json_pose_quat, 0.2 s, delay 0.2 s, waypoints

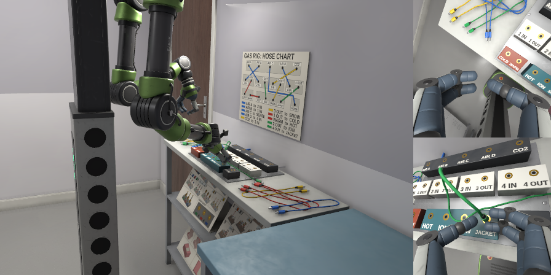R 422 51 910, 64 27 -72, 16 -96 -21, 13, tips 0 -16 130, 12 19 131, -12 10 129. L 356 339 1062, 0 30 -95, 46 -85 -27, 16, tips 0 17 129, 12 -16 131, -12 -16 131. Base. Camera -215 -1118 1334, 41 88 -24, 91 -42 3
{"right": {"position": [0.422, 0.051, 0.910], "rotation": [0.129, -0.926, -0.039, -0.353], "gripper": 0.013, "thumb": [0.000, -0.016, 0.130], "index": [0.012, 0.019, 0.131], "middle": [-0.012, 0.010, 0.129]}, "left": {"position": [0.356, 0.339, 1.062], "rotation": [0.148, -0.960, -0.235, -0.039], "gripper": 0.016, "thumb": [0.000, 0.017, 0.129], "index": [0.012, -0.016, 0.131], "middle": [-0.012, -0.016, 0.131]}, "base": [0.000, 0.000, 0.000]}

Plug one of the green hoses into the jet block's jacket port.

{"right": {"position": [0.422, 0.052, 0.911], "rotation": [0.129, -0.926, -0.039, -0.352], "gripper": 0.015, "thumb": [0.000, -0.017, 0.130], "index": [0.012, 0.015, 0.130], "middle": [-0.012, 0.015, 0.130]}, "left": {"rotation": [0.145, -0.960, -0.235, -0.039], "index": [0.012, -0.016, 0.130], "middle": [-0.012, -0.016, 0.130]}, "base": [0.001, 0.000, -0.001]}
